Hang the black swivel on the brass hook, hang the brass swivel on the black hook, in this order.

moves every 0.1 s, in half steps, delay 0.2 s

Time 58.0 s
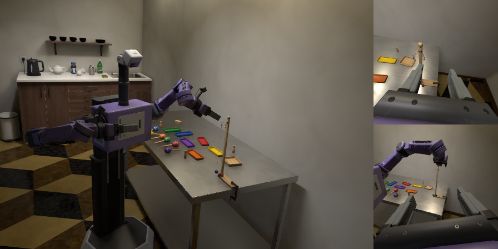C518 R447610551577507563563474427094e338633561 L547610618579549536541500409056e499588682

done
